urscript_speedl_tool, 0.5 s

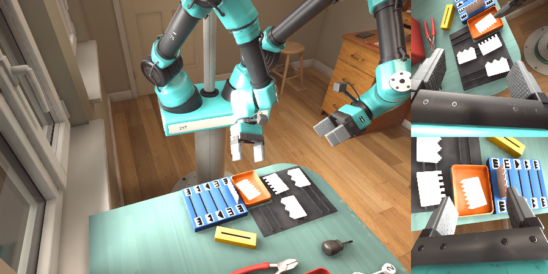R 132 576 586, 3 59 -81, -87 -38 -31, 76. L 342 476 577, -79 58 -20, 9 43 90, 94. Camera 676, 0 64 77, 100 1 0

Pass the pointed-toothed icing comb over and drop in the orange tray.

speedl(in_tool([0.033, 0.027, -0.058, 0.00, 0.00, 0.00]), a=5) # right
rq_move(1) # right
speedl(in_tool([0.000, 0.000, 0.000, 0.00, 0.00, 0.00]), a=5) # left
rq_move(0) # left
